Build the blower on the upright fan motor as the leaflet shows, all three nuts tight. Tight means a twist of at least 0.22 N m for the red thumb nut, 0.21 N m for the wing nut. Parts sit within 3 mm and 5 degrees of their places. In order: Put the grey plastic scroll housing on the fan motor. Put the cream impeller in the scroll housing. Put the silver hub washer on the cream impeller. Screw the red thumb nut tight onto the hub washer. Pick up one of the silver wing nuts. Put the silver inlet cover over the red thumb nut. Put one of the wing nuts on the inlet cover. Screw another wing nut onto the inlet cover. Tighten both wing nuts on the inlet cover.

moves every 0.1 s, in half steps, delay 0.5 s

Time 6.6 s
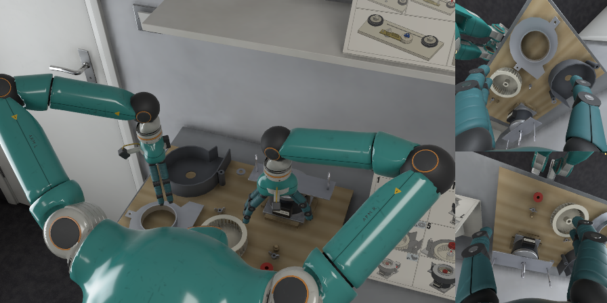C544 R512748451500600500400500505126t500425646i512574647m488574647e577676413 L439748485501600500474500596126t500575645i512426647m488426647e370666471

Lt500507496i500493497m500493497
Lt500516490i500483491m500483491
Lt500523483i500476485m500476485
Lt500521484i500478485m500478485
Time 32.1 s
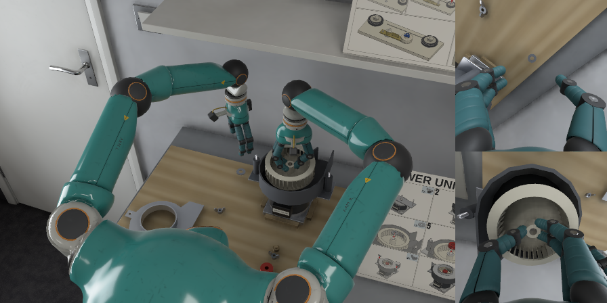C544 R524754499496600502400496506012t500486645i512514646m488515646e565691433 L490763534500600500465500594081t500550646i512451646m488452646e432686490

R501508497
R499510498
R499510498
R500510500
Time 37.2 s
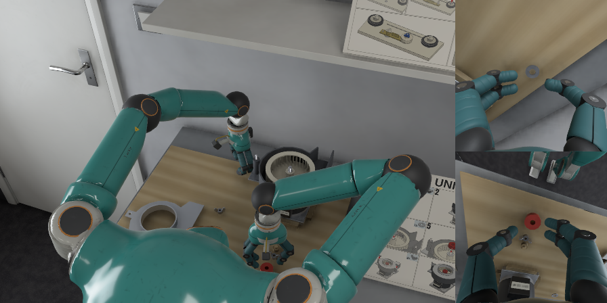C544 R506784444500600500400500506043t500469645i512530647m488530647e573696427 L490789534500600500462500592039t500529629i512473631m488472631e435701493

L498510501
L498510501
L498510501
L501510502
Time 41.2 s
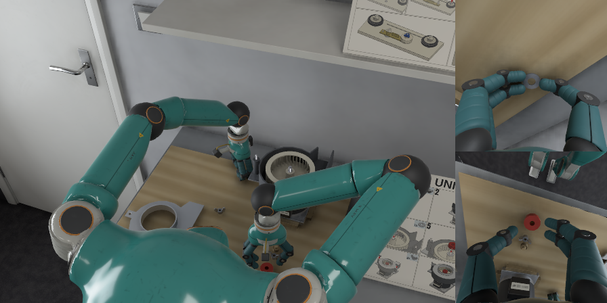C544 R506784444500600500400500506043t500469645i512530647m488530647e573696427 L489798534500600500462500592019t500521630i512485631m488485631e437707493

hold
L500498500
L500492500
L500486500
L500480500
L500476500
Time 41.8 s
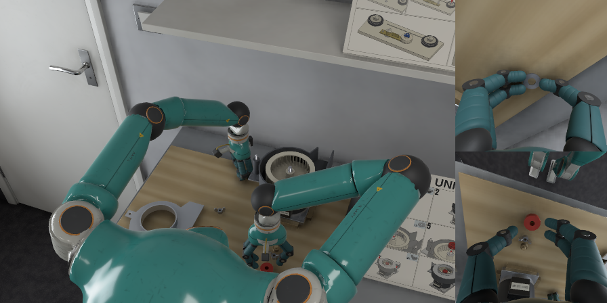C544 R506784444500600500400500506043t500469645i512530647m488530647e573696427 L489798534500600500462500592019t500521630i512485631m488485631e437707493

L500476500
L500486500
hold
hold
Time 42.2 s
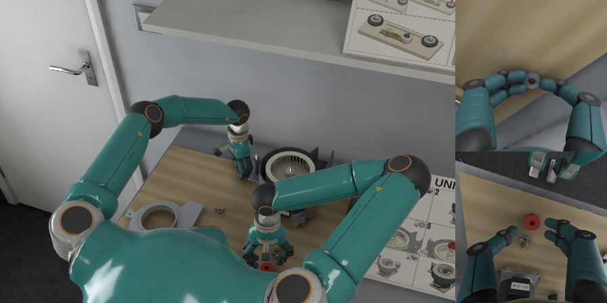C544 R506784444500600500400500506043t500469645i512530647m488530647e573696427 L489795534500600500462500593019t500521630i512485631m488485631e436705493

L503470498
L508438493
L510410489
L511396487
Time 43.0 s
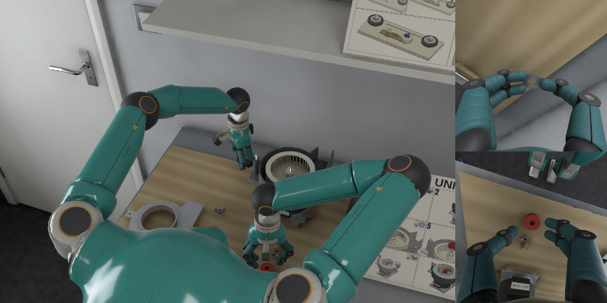C544 R506784444500600500400500506043t500469645i512530647m488530647e573696427 L491781533500600500462500592019t500521630i512485631m488485631e434696492

L551440448
L564464436
L577486426
L581504421e561494465
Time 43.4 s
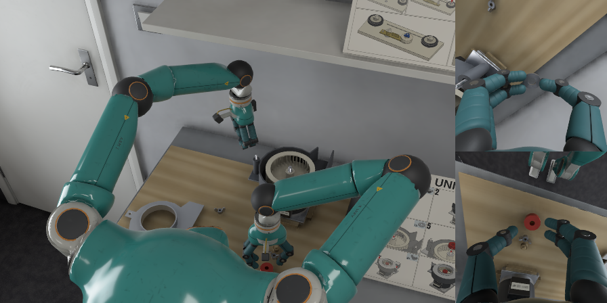C544 R506784444500600500400500506043t500469645i512530647m488530647e573696427 L494756529500600500462500593019t500521630i512485631m488485631e434683488

L575524424
L566536435
L550548451
L534548468
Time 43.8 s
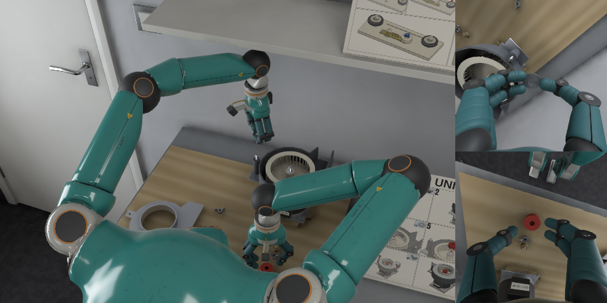C544 R506784444500600500400500506043t500469645i512530647m488530647e573696427 L508747516500600500463500593019t500521630i512485631m488485631e442678483

L517532482
hold
hold
hold
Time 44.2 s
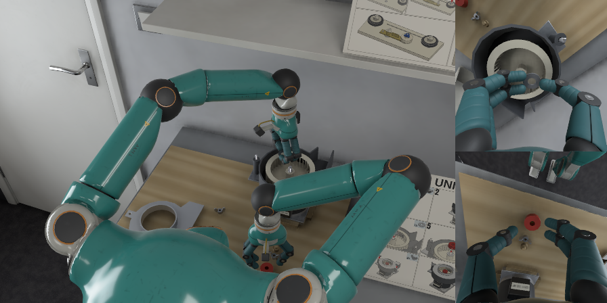C544 R506784444500600500400500506043t500469645i512530647m488530647e573696427 L522754502500600500463500593019t500521630i512485631m488485631e454681477

hold
L498502501
L497504499
L497506499
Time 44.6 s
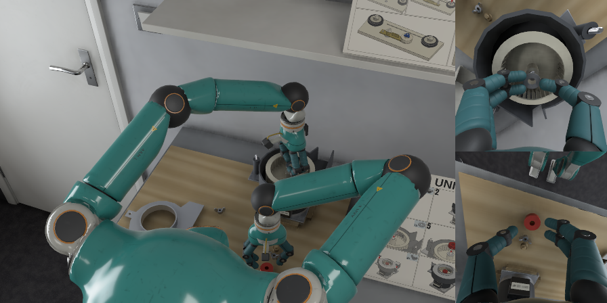C544 R506784444500600500400500506043t500469645i512530647m488530647e573696427 L524758500500600500463500593019t500521630i512485631m488485631e456683476

L498508501501502497500
L501510502
L500510500500500500500
L500510500
L500510500
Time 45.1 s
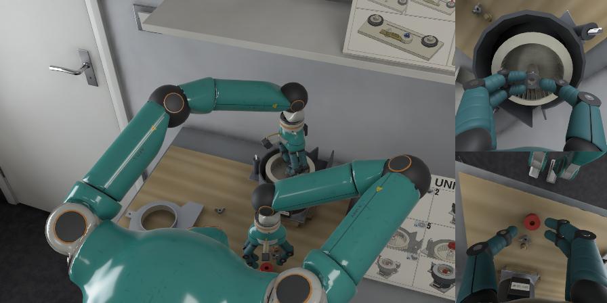C544 R506784444500600500400500506043t500469645i512530647m488530647e573696427 L524758500500600500463500593019t500521630i512485631m488485631e455683477

L500510500
L500510500
L500510500
L500508500t500496500i500504498m500504498
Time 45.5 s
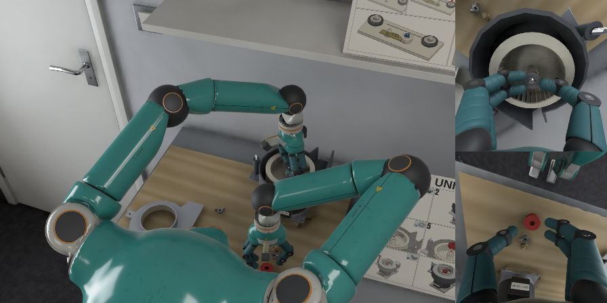C544 R506784444500600500400500506043t500469645i512530647m488530647e573696427 L524760500501600500463501593019t500521630i512485631m488485631e455684477

L500500500
hold
hold
hold
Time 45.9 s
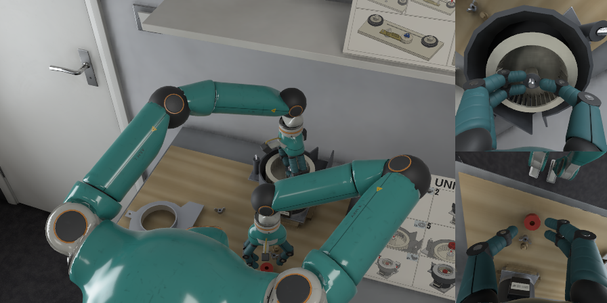C544 R506784444500600500400500506043t500469645i512530647m488530647e573696427 L524762500501600500463501593019t500521630i512485631m488485631e455685478

hold
hold
Lt500497498m500502499
Lt500499499i500501499m500501499
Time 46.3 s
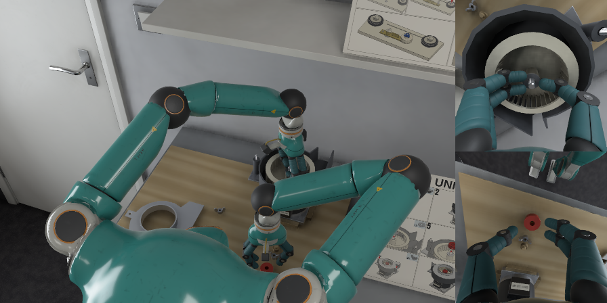C544 R506784444500600500400500506043t500469645i512530647m488530647e573696427 L524762500501600500463500593017t500520630i512486631m488486631e455685478

Lt500501500i500499500m500499500
Lt500502500i500498500m500498500
Lt500504500i500496500m500496500
Lt500505500i500495500m500495500
Lt500503500i500494500m500494500
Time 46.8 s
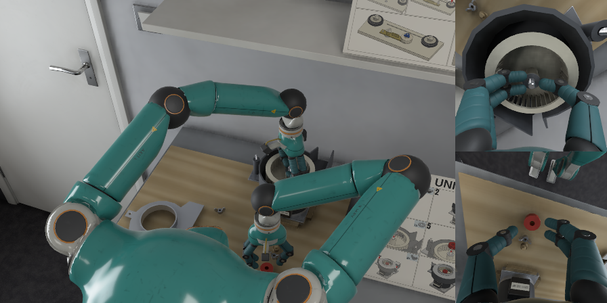C544 R506784444500600500400500506043t500469645i512530647m488530647e573696427 L524762500501600500463500593017t500520630i512486630m488486631e455685478

Lt500501500i500495500m500495500
hold
Lt500499499
hold
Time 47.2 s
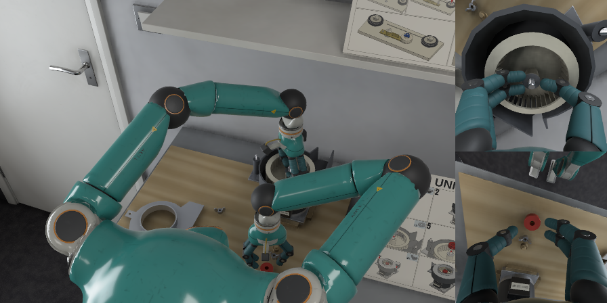C544 R506784444500600500400500506043t500469645i512530647m488530647e573696427 L524763500501600500463500593024t500524630i512482630m488482630e455685478

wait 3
L500498500t500497500i500502500m500502500
L492480498500498500500t500494500i500505500m500505500
L480458498500494500500t500500501i500499500m500499500
L462440495500488500500t500502500i500498500m500498500
L444432492500484500500
L428444490500478500500m500499500
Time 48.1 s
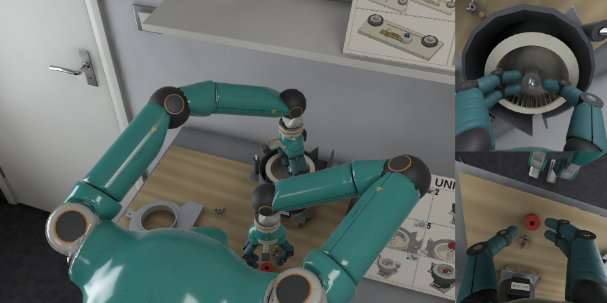C544 R506784444500600500400500506043t500469645i512530647m488530647e573696427 L524763500501600500463500593029t500524629i512478630m488477631e455685478

L416470488498476501500
L406500487498476501500
L401524487498476501500
L398540487498476501500
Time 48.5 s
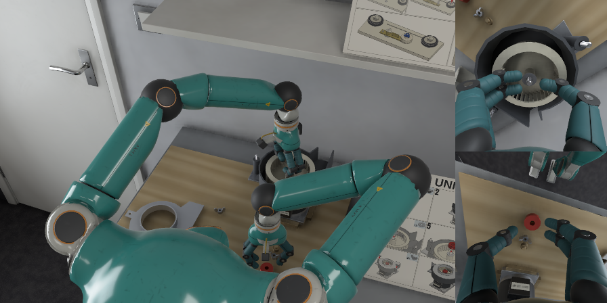C544 R506784444500600500400500506043t500469645i512530647m488530647e573696427 L518753499501600500458500591028t500523630i512478631m488478631e446674478

L396546486499476503500
L395550484499474503500
L397548485500474500500e434486495
L397548485500476500500e427500502
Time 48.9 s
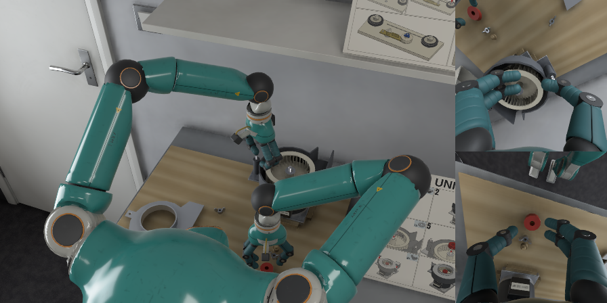C544 R506784444500600500400500506043t500469645i512530647m488530647e573696427 L499748496501600500442501582029t500524629i512477631m488477631e428664479

L397548485498476501500e416518511
L396552486498476501500e407536517
L396548486500476500500e396552514
L399548484501476502500e390566511
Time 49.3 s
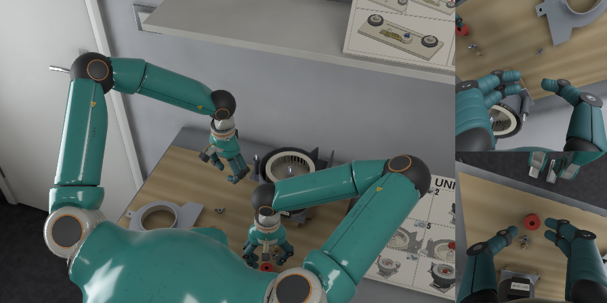C544 R506784444500600500400500506043t500469645i512530647m488530647e573696427 L477759493500600500428500569029t500524629i512477631m488477631e413660479

L405544485501478502500e388570500
L417540487498480501500e405558490
L434532491498484501500e430540484
L460518496501490502500e462520488
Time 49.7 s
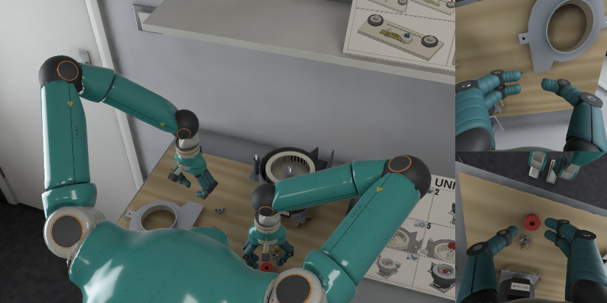C544 R506784444500600500400500506043t500469645i512530647m488530647e573696427 L454769489501600500417501555029t500524629i512477631m488477631e392667482

L485508498e488504496
L500500500500500500500
hold
hold
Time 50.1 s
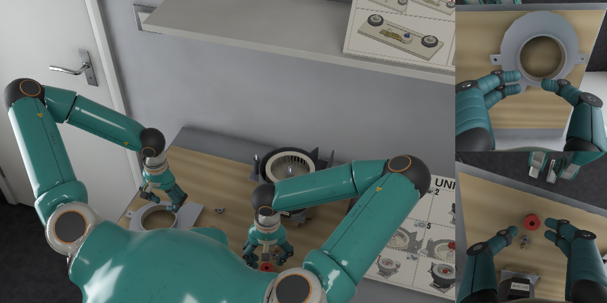C544 R505784444500600500400500506043t500469645i512530647m488530647e573696427 L434779486501600500409501541029t500524629i512477631m488477631e371680480

Lt500504504i500496504m500496504
Lt500516513i500482513m500482513
Lt500535518i500464517m500464517
Lt500542512i500460512m500460512
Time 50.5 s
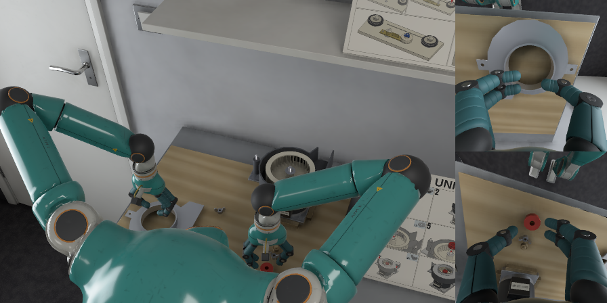C544 R506784444500600500400500506043t500469645i512530647m488530647e573696427 L431780486500600500407500538029t500524629i512477631m488477631e369680480

Li500467503m500467503
Lt500520498i500482499m500482499
Li500491498m500491498
Li500496499m500496499
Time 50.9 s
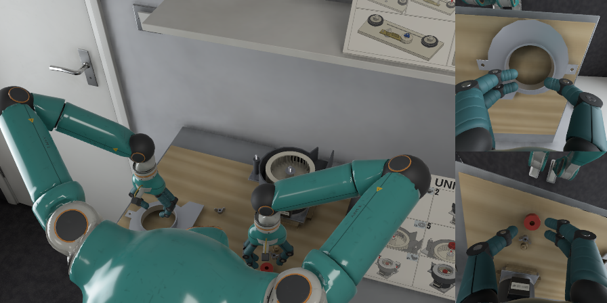C544 R506784444500600500400500506043t500469645i512530647m488530647e573696427 L431780486500600500408500538062t500539642i512460643m488460643e369680480

hold
hold
R500504500
R501512502
